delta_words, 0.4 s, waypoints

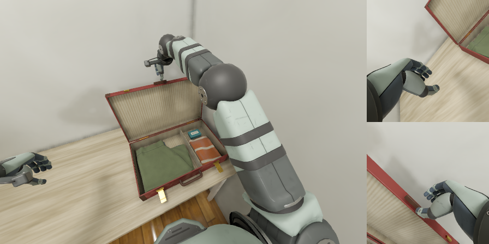R -117 278 593, -9 99 15, -41 -17 90, 34, tips 13 16 105, 17 62 105, 4 62 105, -10 63 102. L -406 362 139, 0 100 0, 42 0 -91, 30, tips 13 -18 104, 18 -61 105, 3 -61 105, -11 -61 103. Base. Head -20 46. Camera 732, 0 72 70, 100 0 0

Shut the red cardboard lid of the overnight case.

R down 2 away 4 open 1t500500500i500500500m500501500r500500500 L left 1 down 1 away 2 tipaway 0t500500500i500500500m500500500r500500500 B500500500
